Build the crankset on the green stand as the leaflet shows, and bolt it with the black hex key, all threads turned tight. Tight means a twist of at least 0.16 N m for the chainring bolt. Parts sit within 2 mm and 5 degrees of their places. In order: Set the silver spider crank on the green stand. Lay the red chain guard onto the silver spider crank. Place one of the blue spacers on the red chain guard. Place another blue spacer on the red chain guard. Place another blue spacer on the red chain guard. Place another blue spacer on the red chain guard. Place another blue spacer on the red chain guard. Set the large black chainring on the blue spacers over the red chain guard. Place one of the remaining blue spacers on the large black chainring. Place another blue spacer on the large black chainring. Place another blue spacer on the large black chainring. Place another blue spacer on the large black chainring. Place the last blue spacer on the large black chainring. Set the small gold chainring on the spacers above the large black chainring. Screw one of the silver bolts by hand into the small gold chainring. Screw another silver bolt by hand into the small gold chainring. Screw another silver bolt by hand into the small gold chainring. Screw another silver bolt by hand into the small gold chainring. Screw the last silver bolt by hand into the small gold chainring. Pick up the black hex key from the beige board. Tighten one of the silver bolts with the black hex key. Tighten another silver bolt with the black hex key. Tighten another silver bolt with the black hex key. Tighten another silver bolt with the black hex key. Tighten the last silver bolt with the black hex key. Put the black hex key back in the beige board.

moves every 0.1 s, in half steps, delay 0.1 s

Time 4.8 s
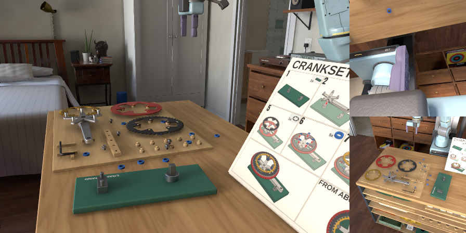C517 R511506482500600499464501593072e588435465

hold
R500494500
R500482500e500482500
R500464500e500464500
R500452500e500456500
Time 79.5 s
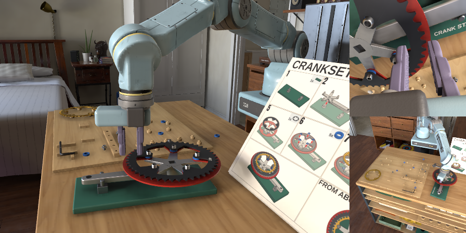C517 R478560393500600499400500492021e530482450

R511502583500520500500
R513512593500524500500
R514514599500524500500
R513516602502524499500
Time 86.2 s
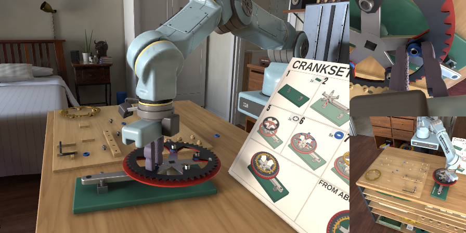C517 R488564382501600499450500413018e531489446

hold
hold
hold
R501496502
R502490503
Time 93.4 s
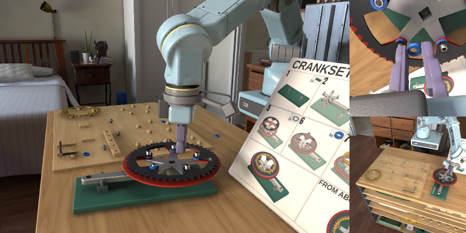C517 R500558380499600501515499599016e555478434

R506514487
R501506494
hold
R500500500
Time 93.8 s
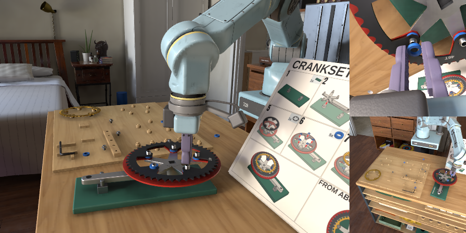C517 R502560378500600501515499599016e554481433

hold
hold
R502506499
R502512499
R502516499
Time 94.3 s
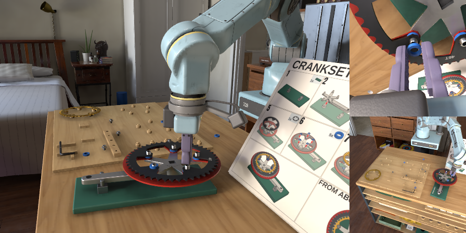C517 R502561377500600501515499599016e554481432

R500514500
R500512500
R500508500
hold
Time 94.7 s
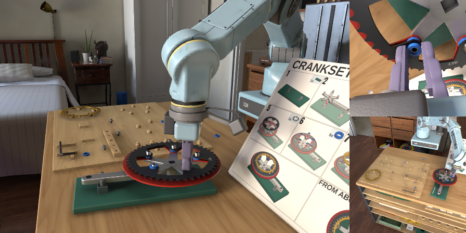C517 R502564377500600501515499599016e554483432

hold
hold
R500500500501500502510
R500500500501500502506
R500500500
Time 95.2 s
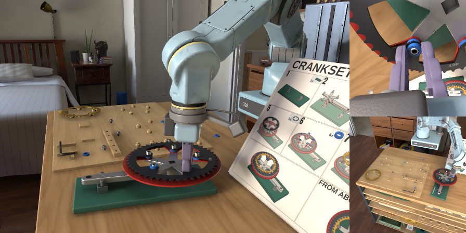C517 R502564377499600501515499599016e555483432

hold
hold
hold
hold
hold
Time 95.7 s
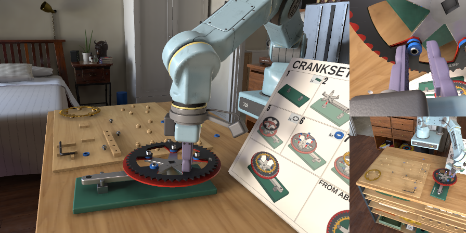C517 R502564377499600501515499599022e554483432

R500498500
R499494498
R500486496
R501476497
R498472513500502500500
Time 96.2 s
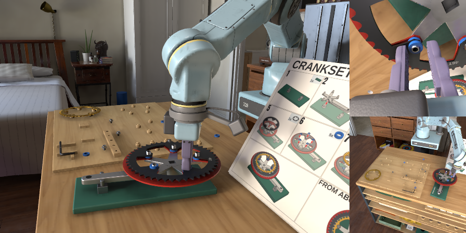C517 R502562377499600501515499599022e555482432

R495474538
R490484565500504500500
R488496587499504498500
R483506602500504500500e499442533
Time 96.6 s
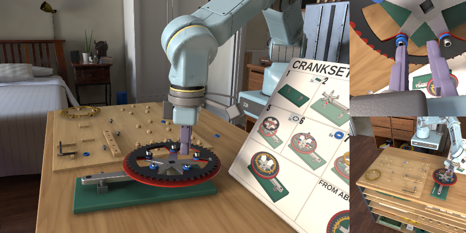C517 R501558387499600501517499598022e555470437

R483510607500506500500
R485512605500506500500
R483512607502506499500
R483514609502506499500
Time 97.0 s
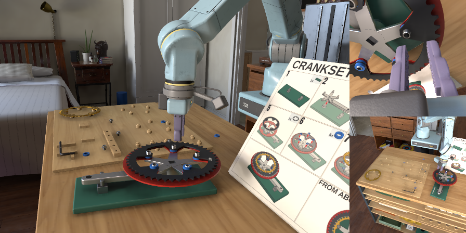C517 R497560410499600500521500598022e553459446

R485514605500506500500
R485512605500506500500
R484512608502506499500
R484512604502504499500
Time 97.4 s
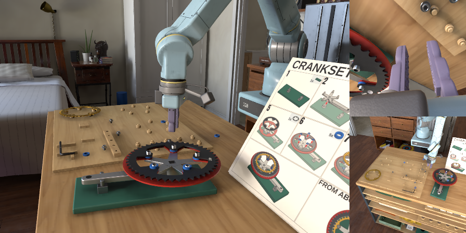C517 R494563436500600501526500597022e547453455

R483514607500506500500
R483514609500506500500
R484514608500506500500
R485514605501506502500
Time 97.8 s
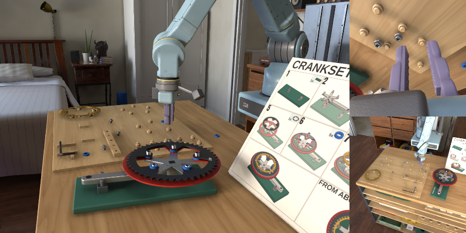C517 R491566456500600501530500596022e539449467

R485512605501506502500
R485512598502504499500
R487514593502504499500
R489514577500504500500
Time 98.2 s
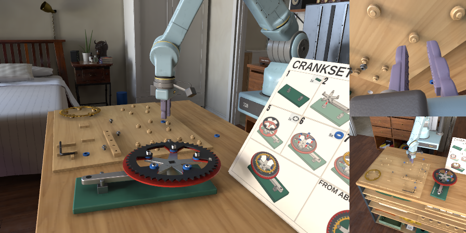C517 R488569478499600501533499594022e531448479

R490516567500504500500
R492520552
R496524535500502500500
R498520523
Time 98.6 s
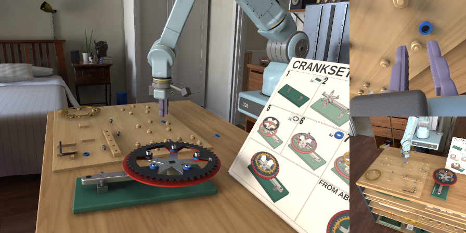C517 R487573492499600501535499594022e525450487

hold
R498502501
hold
hold
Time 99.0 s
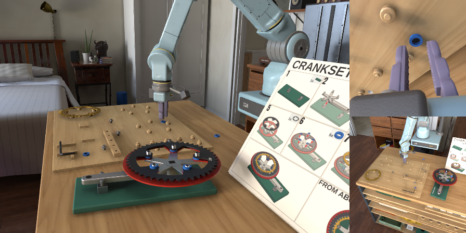C517 R486575494499600501536499593022e524451488

hold
R501510502
R501518502
R501520502
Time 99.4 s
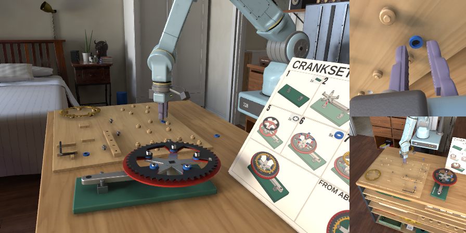C517 R486577494499600501536499593022e523452489

R499514503
R499508503
hold
hold
